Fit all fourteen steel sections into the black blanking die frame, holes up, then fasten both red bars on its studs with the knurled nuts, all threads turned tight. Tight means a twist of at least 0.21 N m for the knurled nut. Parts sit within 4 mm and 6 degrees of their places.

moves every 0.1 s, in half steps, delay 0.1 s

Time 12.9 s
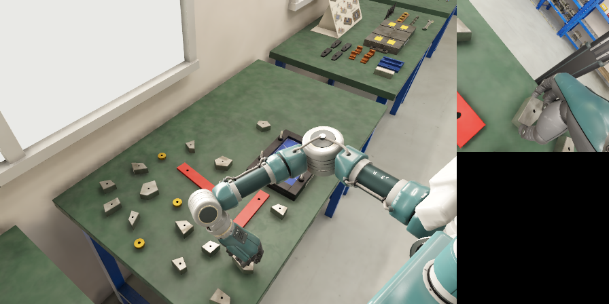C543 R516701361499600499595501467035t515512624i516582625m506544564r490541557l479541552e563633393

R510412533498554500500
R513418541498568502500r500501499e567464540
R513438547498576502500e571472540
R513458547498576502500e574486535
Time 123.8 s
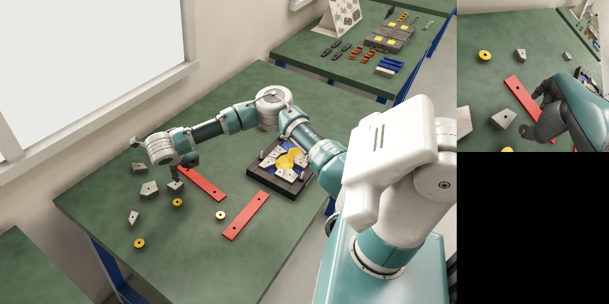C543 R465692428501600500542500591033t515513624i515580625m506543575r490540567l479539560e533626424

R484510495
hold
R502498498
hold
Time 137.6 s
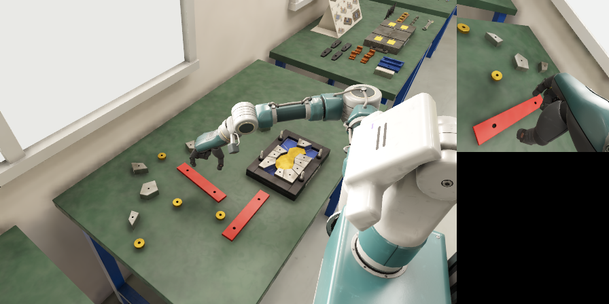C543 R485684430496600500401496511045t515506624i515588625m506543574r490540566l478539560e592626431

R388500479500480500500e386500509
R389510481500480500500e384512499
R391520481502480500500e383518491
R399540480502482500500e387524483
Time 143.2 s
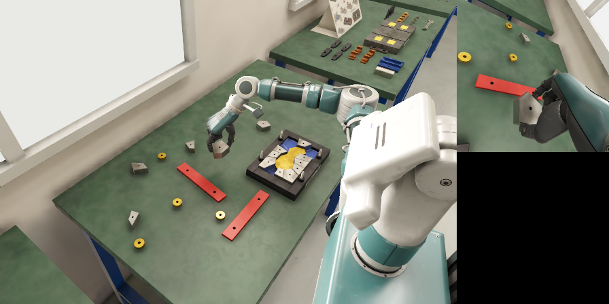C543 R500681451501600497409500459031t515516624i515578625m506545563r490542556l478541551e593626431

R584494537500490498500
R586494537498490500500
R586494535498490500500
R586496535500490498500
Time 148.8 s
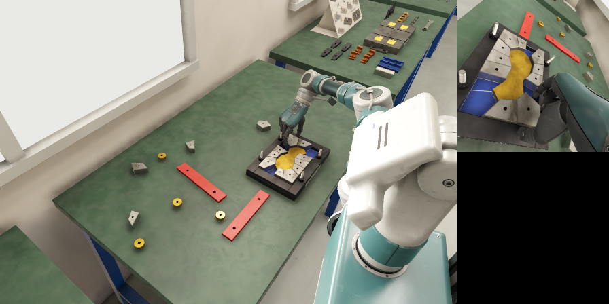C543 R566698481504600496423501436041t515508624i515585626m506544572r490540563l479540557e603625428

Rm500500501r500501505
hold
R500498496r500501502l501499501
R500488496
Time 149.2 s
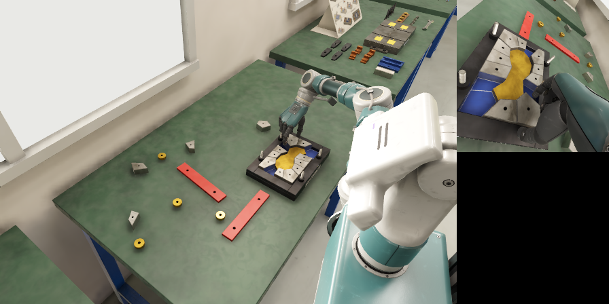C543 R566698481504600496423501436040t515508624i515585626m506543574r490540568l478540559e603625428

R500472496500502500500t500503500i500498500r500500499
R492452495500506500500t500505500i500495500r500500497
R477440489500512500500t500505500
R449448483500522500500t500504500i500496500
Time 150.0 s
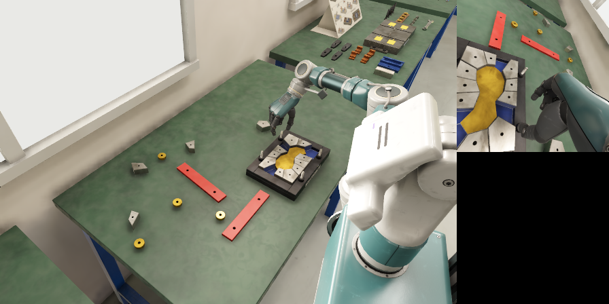C543 R551685478504600496410501456028t515517624i515575625m506544573r490540566l479539559e610621425

R390500471502550502500r500500501
R388500471502550502500
R388500471502550502500
R388500469502550502500
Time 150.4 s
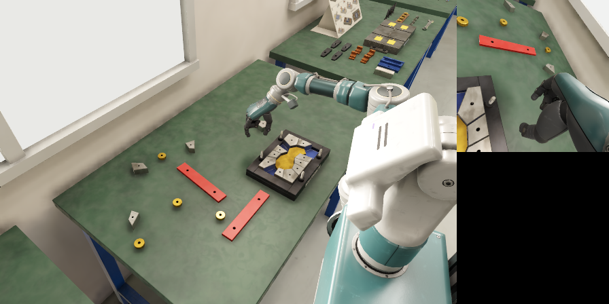C543 R528685472502600496401501489030t515516624i515578625m506544574r490540566l479539560e609621425

R390500469502550502500
R388498469504550500500
R388500471504550500500
R388500471502550500500
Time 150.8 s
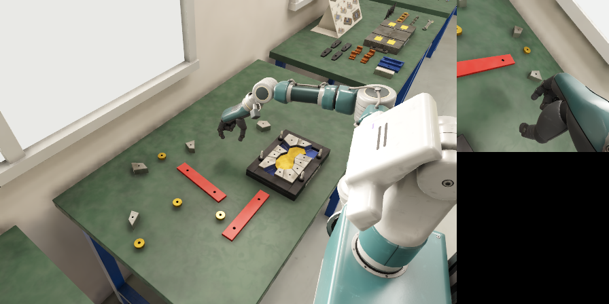C543 R505685466500600496403501525030t515515624i515578625m506544574r490540566l479539560e601624429

R388498471502550502500
R388498471504550502500e403526516
R390498471504552500500
R390498471504552498500
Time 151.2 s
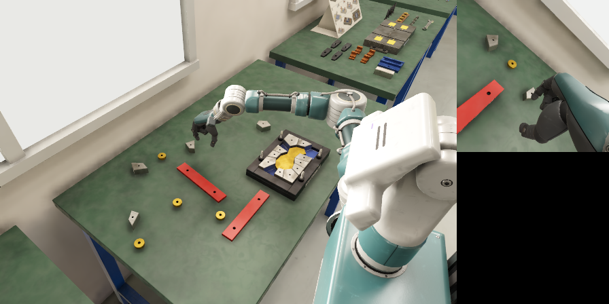C543 R482685461498600497418500557030t515515624i515578625m506544574r490540566l479539560e584631433

R390500469502550498500
R388500469502550498500
R390500471504550498500
R390506471504550498500e349512451
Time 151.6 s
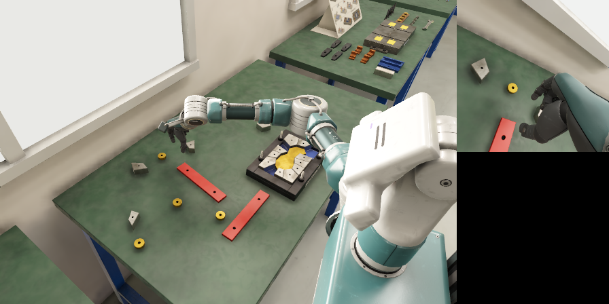C543 R458685455499600498443501582030t515515624i515578625m506544574r490540566l479539560e557636431

R392516471502550498500e350504435
R398530472502548500500
R410542476502542498500
R437542480502532498500
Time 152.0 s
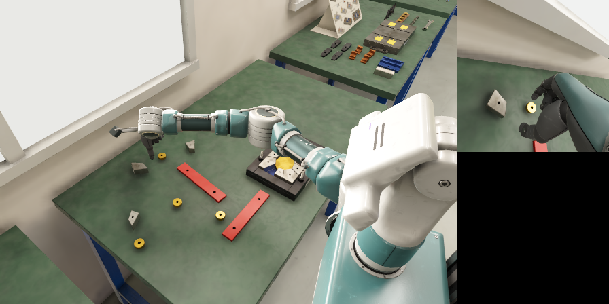C543 R435688450498600499474501597030t515515624i515578625m506544574r490540566l479539560e527637419

R461530484502522498500
R484514493
R496504496502504500500
hold
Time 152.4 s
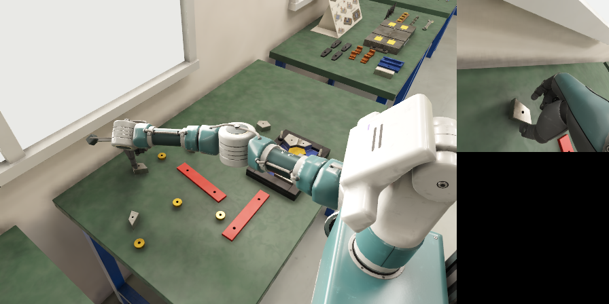C543 R425695447500600499491501600030t515515624i515578625m506544574r490540566l479539560e510639404

hold
R504508496
R506516498500498500500
R506530498
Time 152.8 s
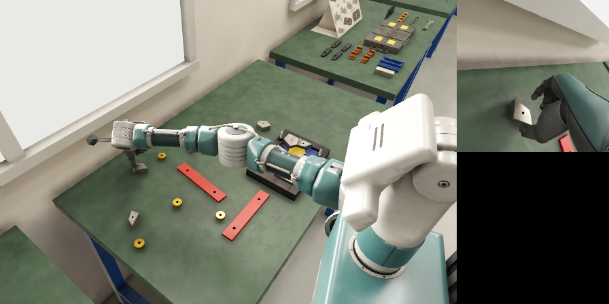C543 R425696448500600500491500600030t515515624i515578625m506544574r490540566l479539560e510639404

R504536498
R502534496
R502522496
R504512496
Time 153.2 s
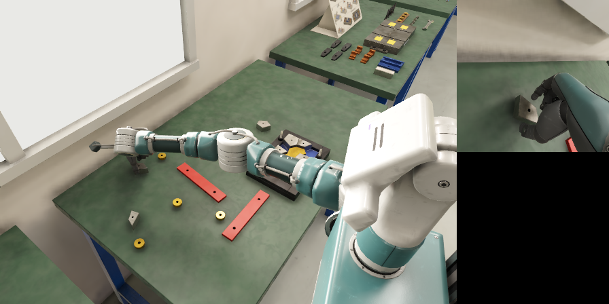C543 R425703448500600499490500600030t515515624i515578625m506544574r490540566l479539560e509643403

hold
hold
Rt500504500i500497500
Rt500506500i500495500
Ri500495500
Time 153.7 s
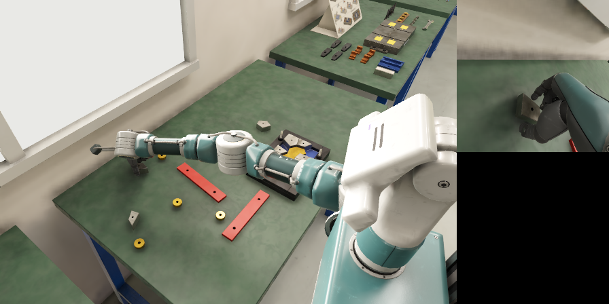C543 R425705448500600500490500600029t515516624i515578625m506544574r490540566l479539560e509644402

Rt500504500i500495500
Rt500504500i500495500
Ri500495500
Rt500504500i499500500
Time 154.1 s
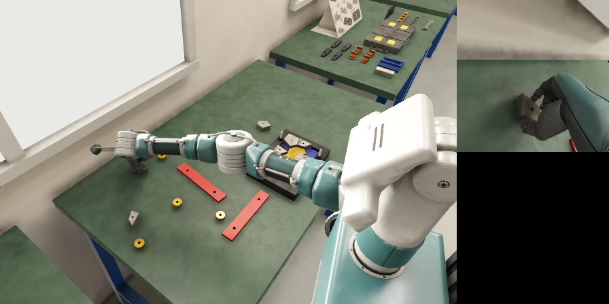C543 R425704448500600500490500600020t515522624i515572626m506544574r490540566l479539560e509643402

Rt500504500i500501500
Rt499500500i500498500
Rt500507498i501489498m500500499r500500499l500500499
Rt501514496i502483496m500500497r500500497l500500497
Rt501511497i501487497m500500497l501500497
Rt501512497i501487497m500500497r500500497
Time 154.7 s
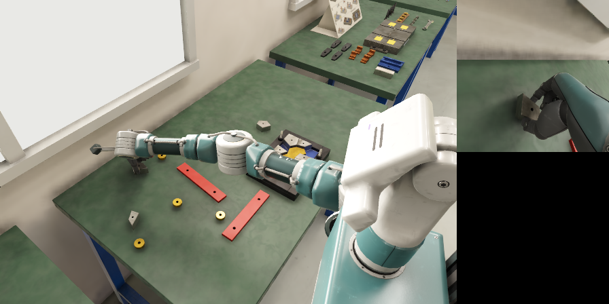C543 R425705448500600500490500600016t515526624i515569625m506544573r490540565l479539559e509643402

Rt501512497m500500497r500500497l501501497
Rt501513497m500500497r500500497
Ri502486497m500500497r500500497l500500498
Rt501514497m500500497r500500497l500500498
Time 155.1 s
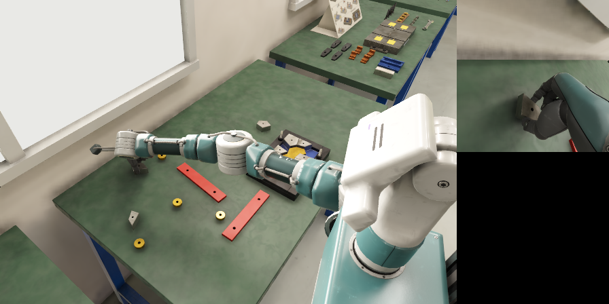C543 R425705448500600500490500600015t515526624i514569625m506544568r490540561l479540555e509644402

Ri503485496m500500497l500500498
Rm500500497r500501498l500501498
R504496498t501515496i502484496
Rm500501498r499501499l500501499
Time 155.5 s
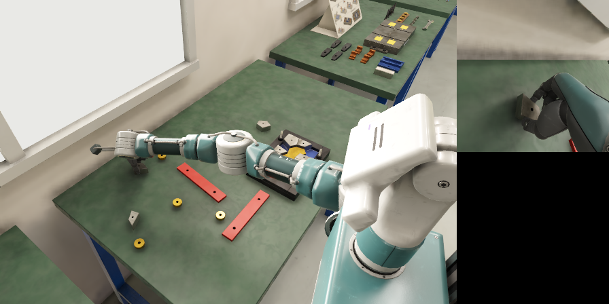C543 R425704448500600500490500600015t515526624i515569625m507544564r491541558l479541552e509643402

Rt502516496i502484496r499501499l500501499
Rm500501499
Rt502517495i503483495r500501499
Rr500502499
R504490496t501518495i502482495
R508480496502498500500i502482495
R517476489502494502500t502519495i503481495
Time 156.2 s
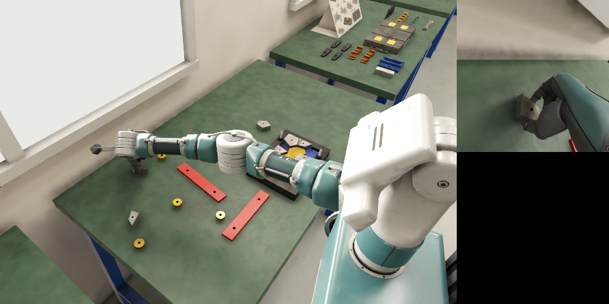C543 R426704448500600500490500600016t515526624i515569625m506545563r490543556l478542551e510643402

R537480478500488500500
R558486466498480500500t502521493i503479493e579502569
R573490457498474500500e595500572
R585494451500470500500e600502566
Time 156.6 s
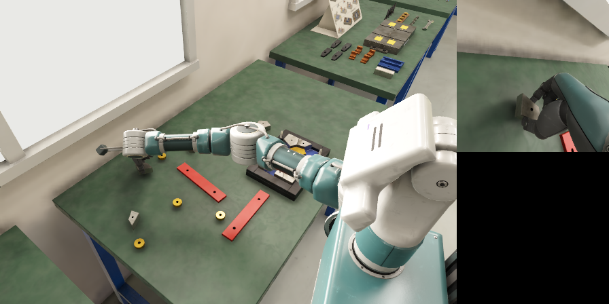C543 R432701444499600500482500598016t515526624i515569626m506545563r490543556l478542551e521643413

R589498448500468498500t502521494e602498556
R581498453498470498500
R560498462498476498500
R535496476498486500500
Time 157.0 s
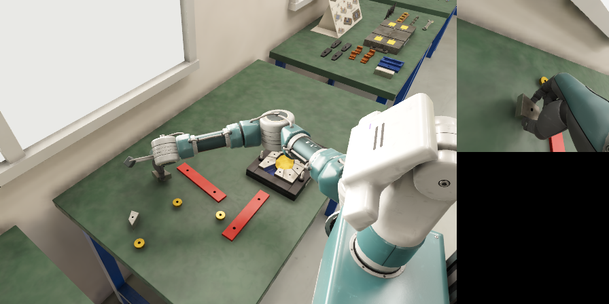C543 R449701435499600501462499592016t515526624i515568625m506545563r490543556l478542551e542643426

R515498487498494500500
hold
hold
hold
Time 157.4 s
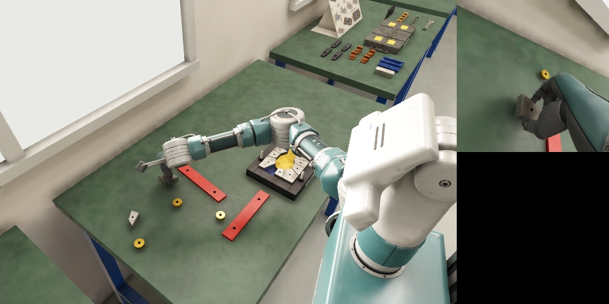C543 R454701432499600500456500590016t515526624i515568625m506545563r490543556l478542551e547643427

hold
hold
R500496500
hold
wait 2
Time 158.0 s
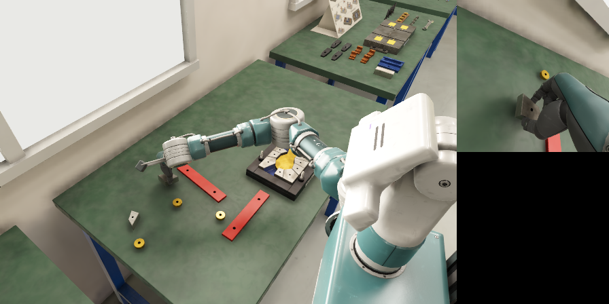C543 R454701432499600499456500590016t515526624i515568625m506545563r490543556l478542551e547643427

R500504496502498500500
R500512496
R502514496500498498500
R502510498
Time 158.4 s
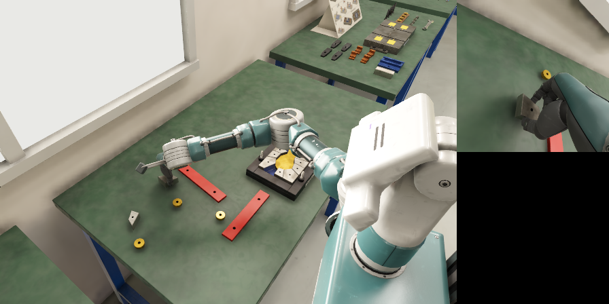C543 R454703432500600500455500589016t515526624i515568625m506545563r490543556l478542551e547643427

R502506498t501522494
R500506496t501517496i503484496
R500502496t500506499i501495499
Rt500499500i500501500
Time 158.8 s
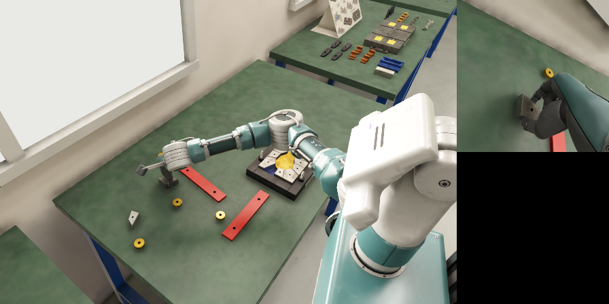C543 R454704432500600500455500589016t515526624i515569625m506545563r490543556l478542551e546644427

Rt500499500
R502500498t501498500i500501500
Rt501498500i500502500
Rt500495500i500504500m500499502r500499501l500499501
Ri500504500m500499505r500500503
Ri500502500m500498507r500499504l501498505
Rm500499507r500497505l501499504
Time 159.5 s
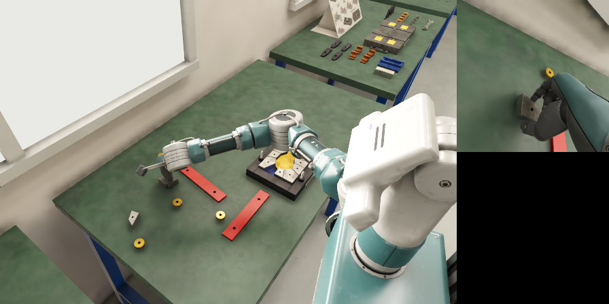C543 R454705432500600500455500589024t515520624i515574625m506544565r490542557l478541552e546644427

Rm500500506r500498506l501498503
Rr500499505l501499503
hold
Rr500500502l500500502
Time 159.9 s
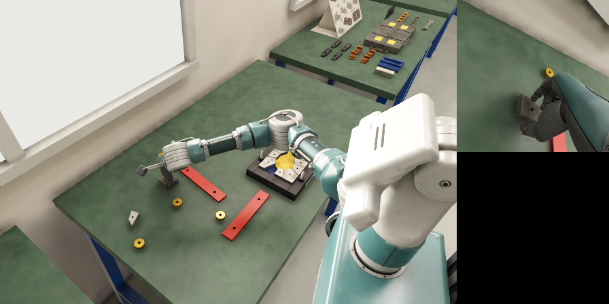C543 R454705432500600500455500589025t515519624i515575625m507543573r490540564l479538557e546644427

hold
R502496498t500498500i500502500m500500501l500500501
R502486498500508500500t500493500i500507500l500501501
R500474498500518500500t500493500
R498460496500536500500
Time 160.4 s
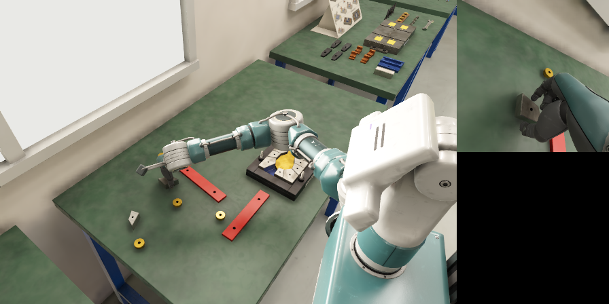C543 R454704432500600500456501590029t515516624i515578625m507543574r490540566l479539559e546644427

R500454498500552500500
R500462498502564500500e447492479
R500480498502572500500e438498472
R500492498502576500500e438506466
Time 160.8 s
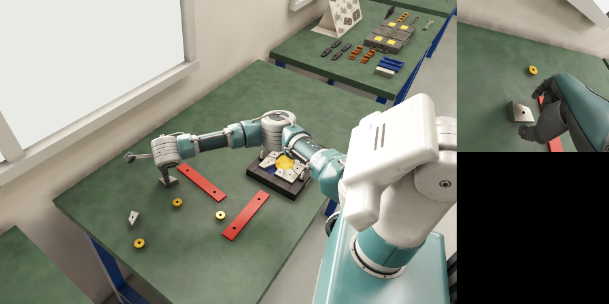C543 R454696432500600499488501599036t515512624i515582625m506543574r490540566l479539559e539643424

R502496498500574500500e435512462
R502498498500570500500
R502498496500562498500
R502500496502544498500
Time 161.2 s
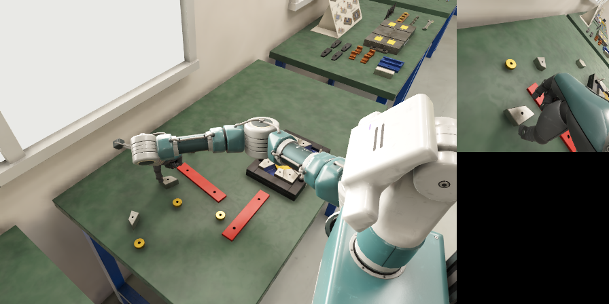C543 R453695433499600499540501592036t515512624i515582625m506543574r490540566l479539559e527645417

R500498498502528500500
R502498498
R502498498500504500500
hold
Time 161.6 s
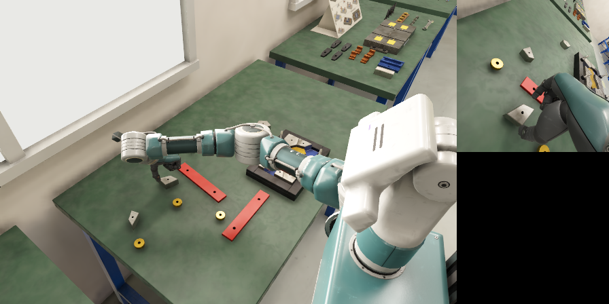C543 R453695432499600500560501580036t515512624i515582625m506543574r490540566l479539559e521645413

hold
R502506498
R502516498
R502530498
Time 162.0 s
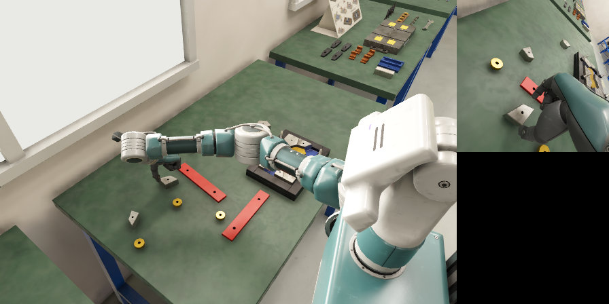C543 R453696433499600500560501580036t515512624i515582625m506543574r490540566l479539559e521646413

R502536498
R502534496e496508494
R502524496
R500512498
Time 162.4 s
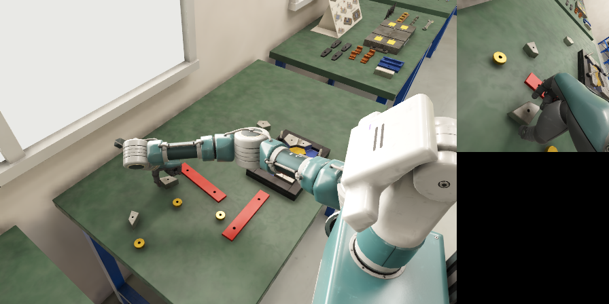C543 R453703433500600500560501580036t515512624i515582625m506543574r490540566l479539559e521648412

R502504498
hold
Rt500504500i500497500
Rt500506500i500495500
